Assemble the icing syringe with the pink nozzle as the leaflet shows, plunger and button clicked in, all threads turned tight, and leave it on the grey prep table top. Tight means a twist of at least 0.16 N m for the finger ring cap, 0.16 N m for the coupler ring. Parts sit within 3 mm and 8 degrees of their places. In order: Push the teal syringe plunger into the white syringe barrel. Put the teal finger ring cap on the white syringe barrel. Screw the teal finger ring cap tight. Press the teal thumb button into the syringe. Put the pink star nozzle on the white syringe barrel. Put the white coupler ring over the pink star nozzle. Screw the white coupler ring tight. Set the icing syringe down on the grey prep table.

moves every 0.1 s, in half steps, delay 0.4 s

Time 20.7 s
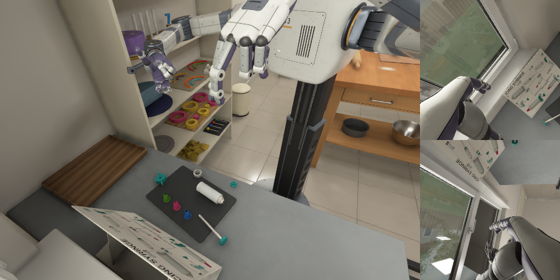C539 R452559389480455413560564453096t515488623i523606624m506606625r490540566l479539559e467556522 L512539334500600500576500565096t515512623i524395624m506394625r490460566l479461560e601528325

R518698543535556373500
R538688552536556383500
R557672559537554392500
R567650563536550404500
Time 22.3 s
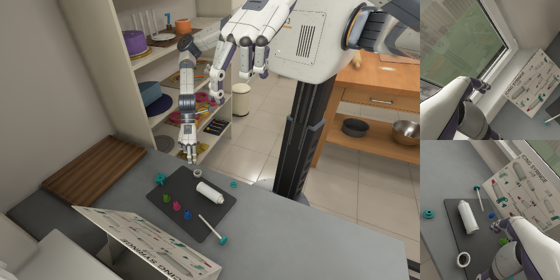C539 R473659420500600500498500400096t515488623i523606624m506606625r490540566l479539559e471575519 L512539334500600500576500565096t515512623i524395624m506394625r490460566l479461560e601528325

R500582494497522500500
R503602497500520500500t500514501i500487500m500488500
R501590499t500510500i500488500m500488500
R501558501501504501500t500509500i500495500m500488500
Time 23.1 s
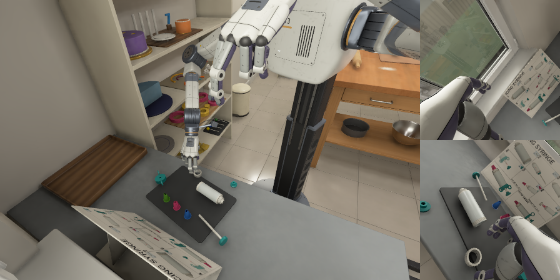C539 R473677420500600500486500401067t515505625i524586625m506589625r490540566l479539559e476587515 L512539334500600500576500565096t515512623i524395624m506394625r490460566l479461560e601528325

R499512499t500504500i500498500m500498500
R497534500t501512499i499494500m500494499r500501498l500501498
R499548501t500499500i500501500m500501500r500500501l500501500
R500546500t500497500m500502500r500500501l500500501
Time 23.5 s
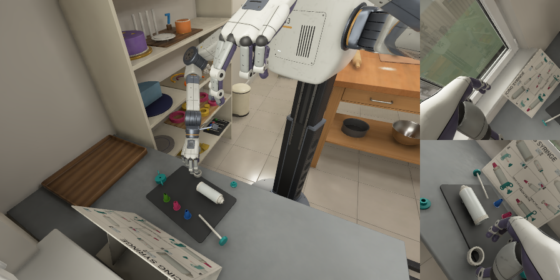C539 R473679420500600500485500401058t515509624i524582625m506582625r490540566l479539559e477588515 L512539334500600500576500565096t515512623i524395624m506394625r490460566l479461560e601528325

R500538500499500501500
R500532500
R500524500
R500512500
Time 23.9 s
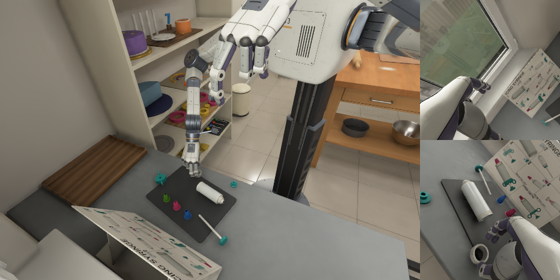C539 R473686420500600500485500401050t515515624i523580625m506580625r490540566l479539559e479592512 L512539334500600500576500565096t515512623i524395624m506394625r490460566l479461560e601528325

hold
hold
Rt500505500i500495500m500495500 Lt500489501i500515501m500512500
Lt500488501
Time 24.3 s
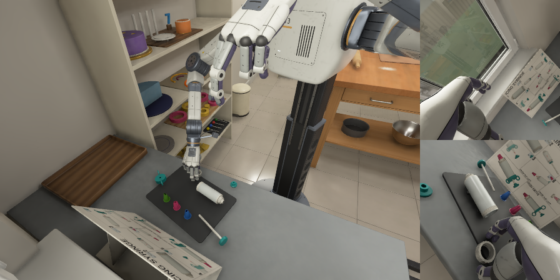C539 R473691420500600499485499401053t515513624i523581625m506581625r490540566l479539560e480594510 L512539334500600500576500565096t515512623i524395624m506394625r490460566l479461560e601528325

Rt500505500 Lt500487501i500513500m500512500
Rt500504500i500495500m500496500 Lt500488500i500511500m500512500
Rt500504500i500495500m500496500 Lt500487500i500505500m500512500
Rt500504500i500495500m500496500 Lt500495500i500505500m500510500
Rt500504500i500495500m500496500 Lt500496500i500504500
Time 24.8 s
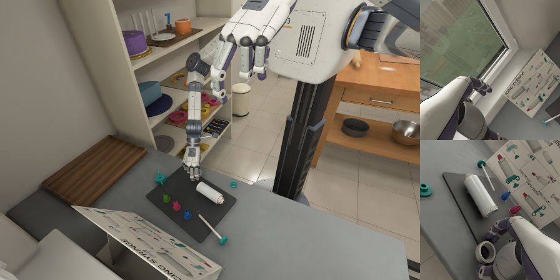C539 R473691420499600499485499401046t515516624i524578625m506577625r490540566l479539560e480594510 L512539334500600500576500565080t515502624i524409626m506404625r490460566l479461560e601528325

Rt500504500i500495500m500496500 Lt500498500i500502500m500501500
Rt500504500i500495500m500496500 Lt500486499i499506500m500505499r500500498l500500498
Rt500499500i500494500m500499500 Lt500496500i500502500m500503500r500500499l500500499
Rt500504499i500498499 Lt501487499i499508500m500508499r500500498l500500498
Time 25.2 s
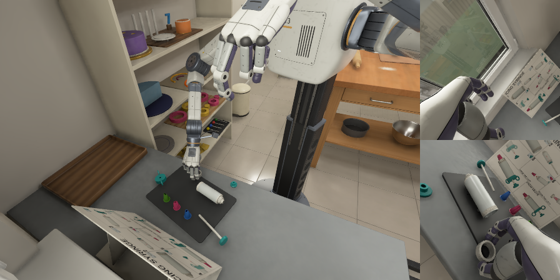C539 R473691420499600499485499401039t515520624i524575625m506573625r490540566l479539560e480594510 L512539334500600500576500565060t515490624i524415625m506416625r490460566l479461560e601528325

Rt500511498i499495499m500496499r500500498l500500498 Lt500505500i500498500m500498500r500500501l500500501
Rt501519496i499493498m500493498r500500497l501500497
hold
Rt502517496i499490498m500491497r500500497l501501497
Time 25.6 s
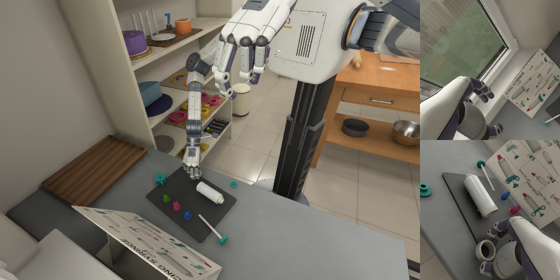C539 R473691420499600499485499401034t515522625i524572626m506570625r490540566l479539560e480594510 L512539334500600500576500565047t515482624i523420625m506421625r490460565l479461559e601528325

Rr500500497
R500488500501500499500l500500498 L497522506500508511500
R500462500502502496500r500500497l500500498 L494562520497520530500
R500438494505512487500t501514496i499492498m500494498l500500498 L495596530498530545500
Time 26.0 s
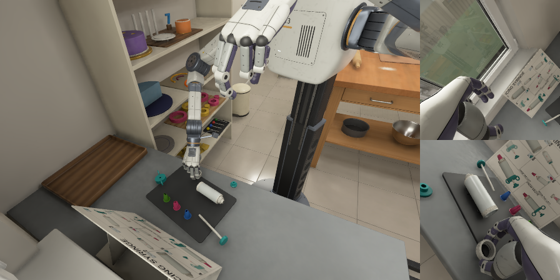C539 R473691420500600499485499401032t515524624i524572625m506570625r490540564l479539557e480594510 L512539334500600500576500565052t515486624i523419625m506419625r490460566l478461560e601528325

R500430489511528471500t501512498i499493499m500495499r500501497l500501498 L499608534501536551500
R501432480514542457500t501513497r500501497l500501498 L500608533505540553500
R502438476512548451500l500501498 L499610531508540553500e609586511
R502444473509548451500t501512497r500501498 L497612530511538550500
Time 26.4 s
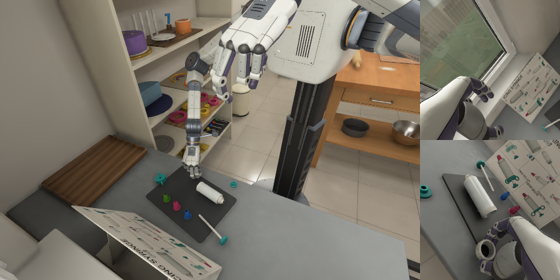C539 R473687420502600500484500401031t515524624i524572625m506569625r490540560l479540554e478591512 L510547337488599499581510558053t515487624i523419625m506419625r490460566l478461560e610538323

R504448472505548452500l500501499e489486488 L497614530514534547500
R504450466500546453500m500494498r500502499 L499618528515530546500
R506452462496546452500 L498618527517526545500
R507454458492542453500 L496618525518524540500
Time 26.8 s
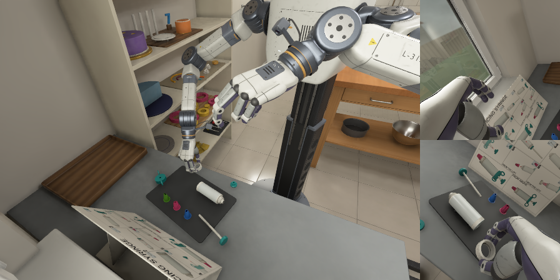C539 R474673416530595503459516410032t515524624i524572626m506570625r490541557l478541552e475587510 L509568343455589510584538537053t515487624i523419625m506419625r490460566l478461560e630556324

R506452456489538453500 L493618525520520539500
R505450452485534454500 L492616527521518540500
R502448449482532454500 L489614529524514541500
R501446448479528454500 L483610532525514542500
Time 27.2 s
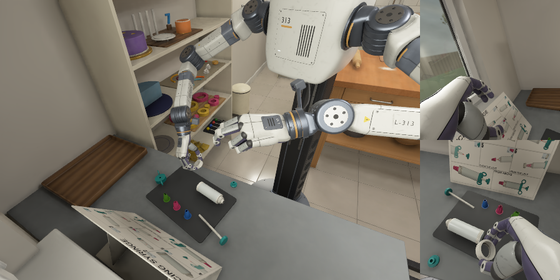C539 R477663409558580489441533426032t515524624i524572626m506569625r490542556l478542551e474586509 L507589350435570529576560526053t515487624i523419625m506419625r490460566l478461560e638571330

R499444443478524452500 L476608536528512542500
R499442443475520452500 L467596538529514544500
R498438442471520454500r499501500 L459582544532516544500
R501440448471520456500t501513497 L450552546528514536500
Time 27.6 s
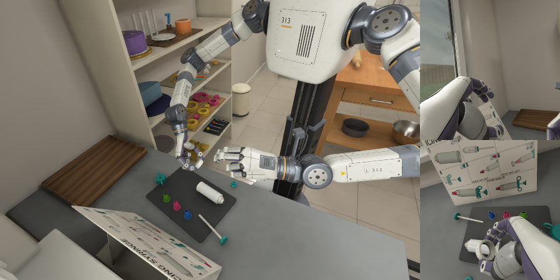C539 R478653400574560469437544436032t515524624i524572626m506569625r490543556l478542551e475588508 L505609355424548544562573527053t515487624i523419625m506419625r490460566l478461560e635585336

R503440451469522458500t501512497 L443530553519510523500
R503454465476520468500 L450508540508506512500
R502476482487512482500t501513497i499492498 L474500522
Rt501512497i499493498 L494500503501500501500
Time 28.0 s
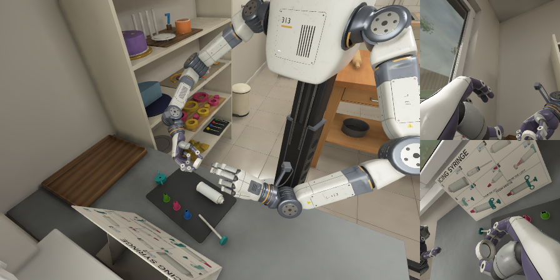C539 R478638386582523447444553436032t515524624i524572626m506569625r490543556l478542551e480596503 L498628364420510559540583539053t515487624i523419625m506419625r490460566l478461560e611606352

hold
Rt501512498i499493499
hold
hold
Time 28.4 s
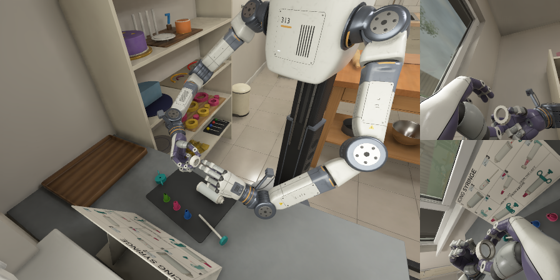C539 R479630380578500437448555435032t515524624i524571625m506569625r490543556l478542551e484600501 L490630371422500563535584543053t515487624i523419625m506419625r490460566l478461560e601609358

L484496509496498496500
L470492517493496493500
L464492523495496494500
L469498520
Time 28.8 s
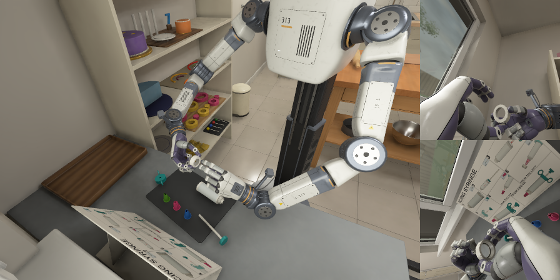C539 R479630380578500437448555435032t515523624i524571625m506569625r490543556l478542551e484600502 L491630371422500563534583543053t515487624i523419625m506419625r490460566l478461560e601609358

L474500519499498499500
L478500518
hold
L496502504
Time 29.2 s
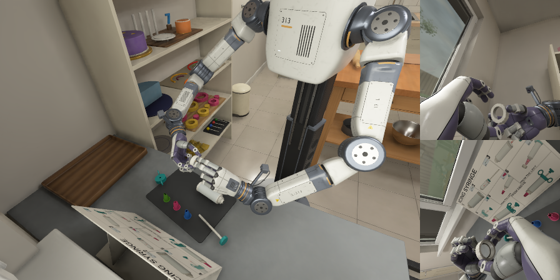C539 R479630380578500437448555435032t515523624i524571626m506569625r490543556l478542551e484600502 L486629373421504561536583541053t515487624i523419625m506419625r490460566l478461560e600609358

hold
L500500500
hold
Lt500494500i500505500m500504500
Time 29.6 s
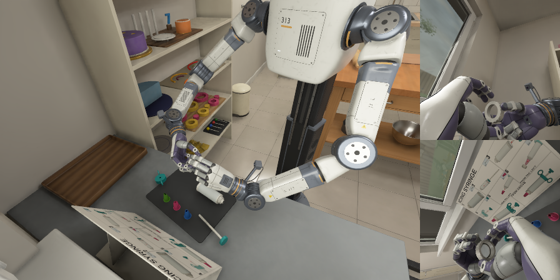C539 R479630380578500437448555435032t515523624i524571626m506569625r490543556l478542551e484600502 L482629377421505561536583541053t515487624i523419625m506419625r490460566l478461560e596610361

hold
Li500505500m500504500
Lt500496500i500505500m501504500
Lt500497500i500505500m501504500
Lt500497500i500505500m500504500
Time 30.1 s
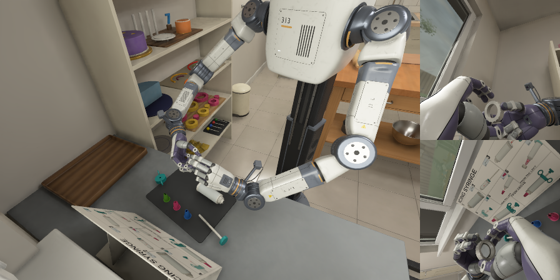C539 R479630380578500437448555435032t515523624i524571626m506569625r490543556l478542551e484600502 L482629377420505560536583541047t515483624i523422625m506422625r490460566l478461560e596610361

Lt500497500i500505500m500504500
Lt500497500i500505500m500504500
Lt499500500i500500499m500504500
Lt500501500m500504500
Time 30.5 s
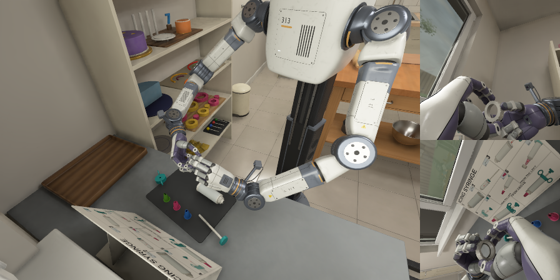C539 R479630380578500437448555435032t515523624i524571626m506569625r490543556l478542551e484600502 L482630377420505560537583541038t515480624i523428625m507426625r490460566l478461560e596610361

Rt502513497 Lt500494499i500504499m500501499r500500499
Lt501487498i500508499m500503499r500500497l500500497
Lt501489498i500506500l501500497
Lt501489498i499506499m500504499r500500497
Li499507499m500505499r500500497l501499498
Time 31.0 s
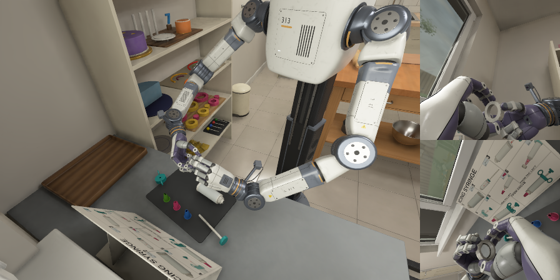C539 R479630380578500437448555435032t515523624i524571626m506569625r490543556l478542551e484600502 L482629377420505560536583541036t515480624i524429625m506430625r490460566l478461560e596610361

Lt501488497i499509498m500506498l501499498
Lr500500497l500500498
Lr500500497l500500498
hold
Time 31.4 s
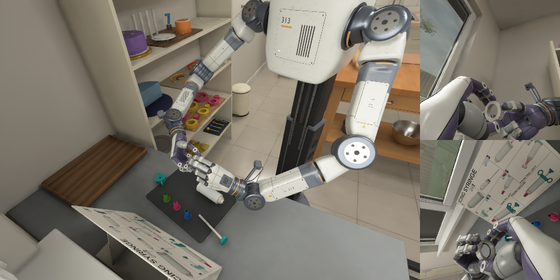C539 R479630380578500437448555435032t515524624i524571626m506569625r490543556l478542551e484600502 L482630377420505560537583541033t515477624i524430626m506429625r490460563l479461557e596610361

Rt502509498i499495499m500496499 Lt501488498r500499497l500499498
Rt501503500i500498500m500499500
Rt500499500i500501500m500501500
Rt500497500i500503500m500503500 Lr500499499l500499498
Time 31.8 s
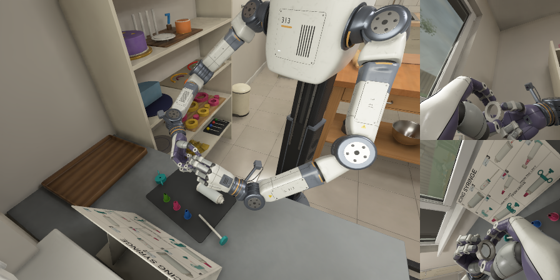C539 R479630380578500437448555435032t515523624i524571626m506569625r490543556l478542551e484600502 L482630377420505560537583541032t515477624i524430625m507430625r490460559l479460554e596610361

Rt500495500i500505500m500505500
Rt500490500i500510500m500511500r500498503l501498502
Rt500492500i500506500m500508500r500499503l501498503 Lt501487497r499499499
Rt500495500r500498506l501498506
Rt500499500r500499503
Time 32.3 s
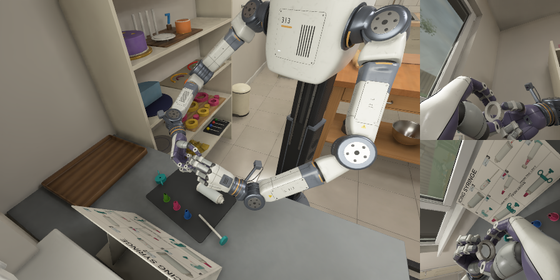C539 R479630380578500437448555435037t515521625i524574626m506572625r490543556l478542551e484600502 L482630377421505560537583541032t515478624i524431625m507430625r490459557l478459552e596610361

Rr500500502
Rr500500502l500500502
Rl500500502
R497500503r500500502 L503500497
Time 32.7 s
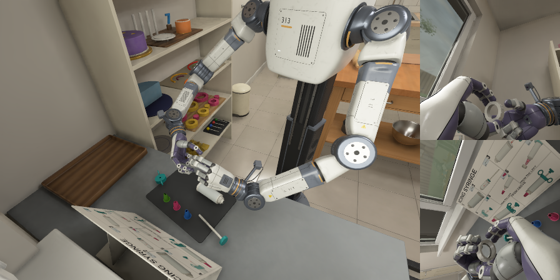C539 R479630380578500437448555435053t515513625i524581626m506580625r490541561l479539555e484600502 L482630377420505560537583541032t515478624i524431625m507430625r490458556l478458551e596610361

R482498516504500504500r500500502 L520502484496500496500
R466498528507500510500e478474518 L539506469490498490500
R465494524513498526500 L544522465478494476500t503487497i498508498m499505499r500499500
R477490510521496540500r500499501 L532540476469492466500
R487488498522498550500 L516562488462490459500t503486497i498509498
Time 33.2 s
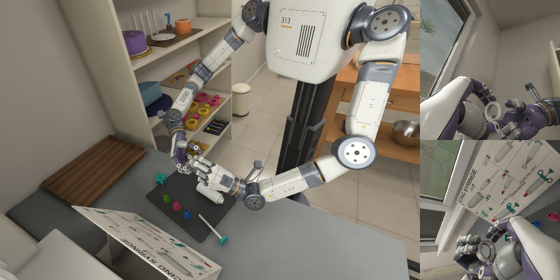C539 R478630380578500437448555435053t515513625i524581626m506580625r490541564l478539559e484600502 L482630376421505560537583541032t515477624i524431625m507430625r490458556l478458551e597610361

R492490494518500552500 L501576499461488457500m500505499e525486480
R495494488516500553500 L488588508458488457500t501486497e506498495
R496496484516498553500 L480594513458488457500t501485497
R498500477519496553500l500500501 L471598519459488456500
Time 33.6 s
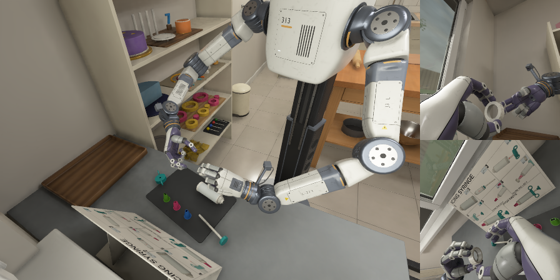C539 R473629384577523440438550440053t515513625i524581626m506580625r490541565l478539559e478593505 L489636370421528554550581530032t516478624i523431625m506430625r490457556l478458551e608607353

R497506473522496550500 L465596521462488456500t501484496i499510497m500506498
R494510470526494549500 L458594525462490453500
R491518470531492548500 L452588528465492451500t501483496
R488522470536488548500 L445570532472496447500i499510498
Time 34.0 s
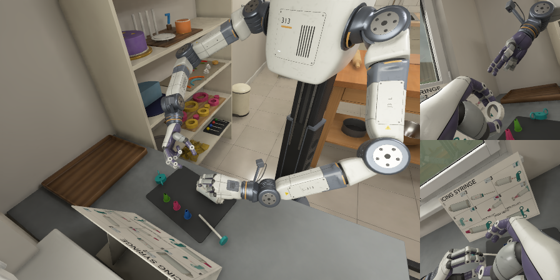C539 R471630382563555445423531444053t515513625i524581626m506580625r490540566l478539559e471581504 L487655371431563535571569513032t516477624i523431625m506430625r490457556l478458551e610606352

R487526471541488544500 L445552529480498445500
R488528470542488543500 L452538522482500443500
R490528471541488544500e505480411 L467534514485502443500
R491526476536488545500 L481540506488502454500
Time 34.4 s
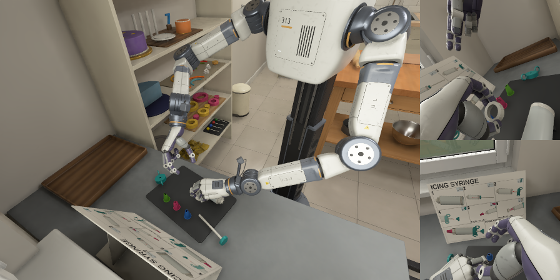C539 R469633376542581460419514444053t515513625i524581626m506580625r490540566l478539560e469580494 L479674376455588513589545504032t516477624i523431625m506431625r490457556l478458551e599610360

R492522480531488545500 L490548504491500470500
R496514487520492531500 L500536503494498484500
L499512501
R500500500
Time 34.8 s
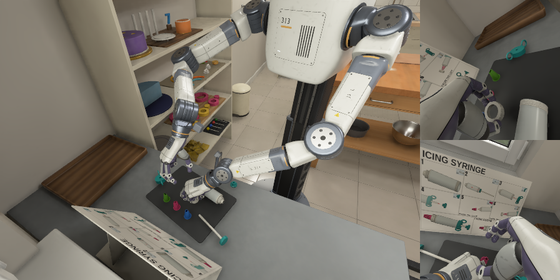C539 R465640371513599490421505439053t515513625i524581626m506580625r490540566l478539560e470576473 L472684379494600502600506500032t515477624i524431625m506431625r490457556l478458551e570598365

R501502501500500500500
hold
hold
L500506500
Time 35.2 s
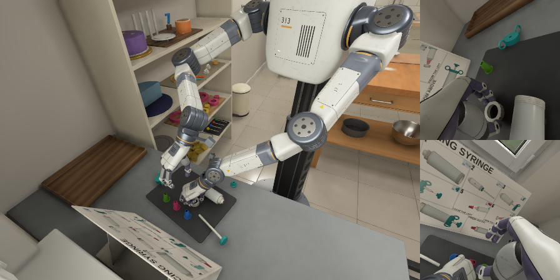C539 R464642370500600500423500436053t515513625i524581626m506580625r490540566l478539560e472576467 L472689380501600500600499501032t515477624i524431625m506431625r490457556l478458551e565598371

L500512500500500497500
L500516500499500496500
L499514501499502496500
hold
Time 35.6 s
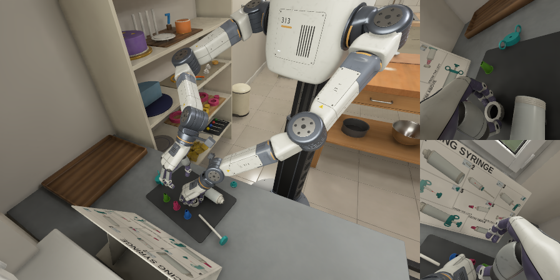C539 R464642370500600500423500436053t515513625i524581626m506580625r490540566l478539560e472576468 L472689380501600500600499501032t515477624i524431625m506431625r490457556l478458551e565598371

L503512500
hold
hold
hold
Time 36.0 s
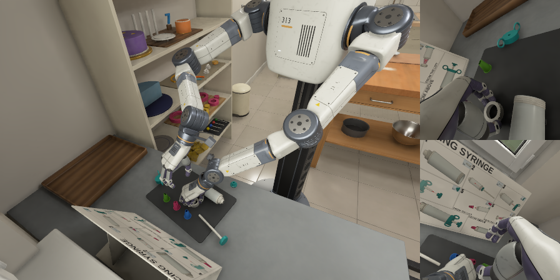C539 R465642370500600499423499436053t515513625i524581626m506580625r490540566l478539560e472576467 L472690380503600499600497500032t515478624i524431625m506431625r490457556l478458551e563597374

Lt501491499i499505499m500502500
L503512500t500501500i500501500m500501500
Lt500502500i500498500m500498500
Lt500504500i500495500m500496500
Lt500509500i500486500m500488500r500501502l500501501
Lt500512500i500481501m500487501r500500504l501503503
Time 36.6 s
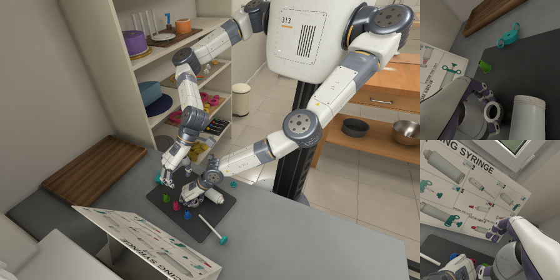C539 R465642370500600499423499436053t515513625i524581626m506580625r490540566l478539560e472576468 L472691380503600499600497500032t515479624i523431625m506431625r490457556l478458551e563597374

Lt500508500i501479501m500487501r500501504l500501504
Lt500502500i501482500m500490501r500503504l500501503
Li501486499m501493500r500502504l500499504
Lr500501504l501501505
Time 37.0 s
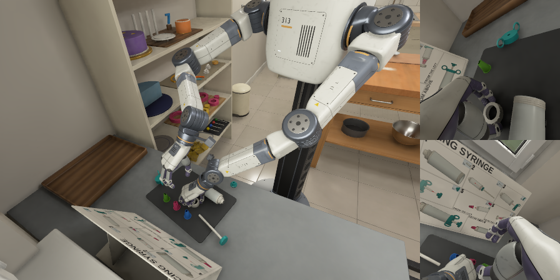C539 R465642370500600499423499436053t515513625i524581626m506580625r490540566l478539560e472576468 L472691380502600499600498500044t515485624i523428624m506425624r490457557l478459551e563598375

Li500497500m501495501r500500504
Li500500501r500500502
L503494500i500503501m500495502r500500502
L503472500i500504501r500500501
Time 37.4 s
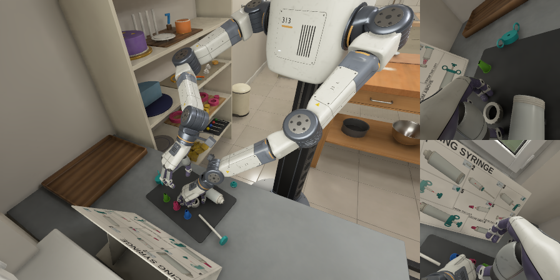C539 R465642370500600499423499436053t515513625i524581626m506580625r490540566l478539560e472576468 L472691380502600499600498500062t515490624i524411625m506417624r490460562l478460555e563598374

L506446500500490497500i500507500m500498501
L510426502501472499500i500506500m500503500
L525418509503454500500m500505499
L543418520501440501500i500502500e548510458
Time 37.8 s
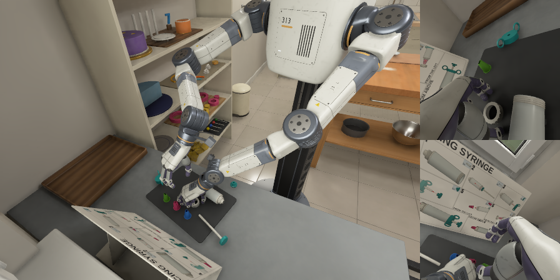C539 R465642370500600499423499436053t515513625i524581626m506580625r490540566l478539560e472576468 L472691380502600499600498500064t515490624i524408625m507414625r490460565l479461559e563598374

L557432532501430501500e545524483
L562454543500420503500e532538517
L556492546497420503500e517546547
L538534535496432501500
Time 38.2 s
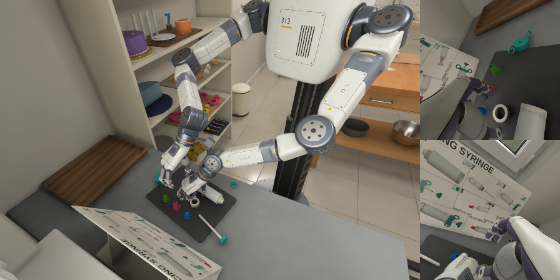C539 R464642370500600499423500436053t515513625i524581626m506580625r490540566l478539560e472576468 L474678380503600501599497516060t515490624i524415625m507414626r490460566l479461559e570596363

L519550521496456498500
L507536507499480499500
L501512501
hold
